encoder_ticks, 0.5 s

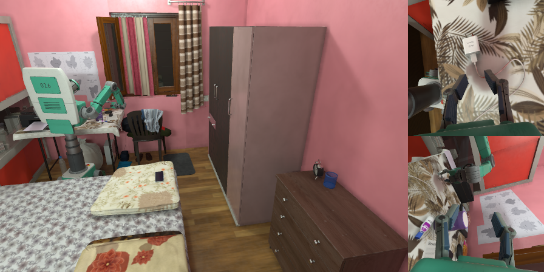R joints 132 16 -3 102 74 -90 -34, 498 -181 1016, 0 100 -1, 45 1 89, 66. L joints 104 21 64 109 101 95 -169, 397 190 829, -14 48 -87, 96 29 0, 36. Torso joints 233. Base. Camera -2200 -1727 1892, 90 12 -41, 13 -99 0
3554,2226,2010,3209,2887,1029,1663,66,3229,2283,2772,3293,3200,3130,119,36,233,0,0,2048

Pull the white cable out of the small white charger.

3554,2226,2010,3209,2887,1029,1664,66,3210,2316,2740,3324,3160,3104,130,36,233,0,0,2048
